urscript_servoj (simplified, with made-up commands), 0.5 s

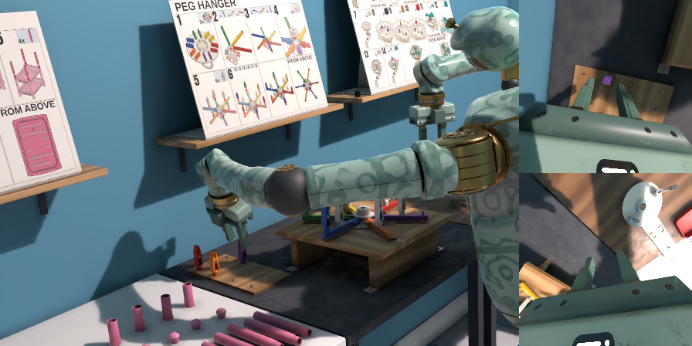R joints 146 55 -121 118 141 -100 119, 468 -263 190, 1 -1 -100, -54 -84 0, 40. L joints 98 45 -83 66 126 -87 -50, 672 296 74, 17 -35 -92, -98 2 -19, 39. Torso joints 187. Base. Camera -442 1325 610, 68 -69 -24, -72 -69 -9
right: servoj([2.5564, 0.9542, -2.1154, 2.0522, 2.4686, -1.7461, 2.0738])
right: rq_move(162)
left: servoj([1.7063, 0.7874, -1.4418, 1.1480, 2.1971, -1.5140, -0.8759])
left: rq_move(164)
set_torso([0.187])
set_base([0.000, 0.000, 0.0000])

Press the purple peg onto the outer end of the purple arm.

left: servoj([1.6725, 0.6125, -1.4607, 0.8454, 2.3161, -1.6802, -0.9029])
set_base([0.000, 0.000, 0.0001])
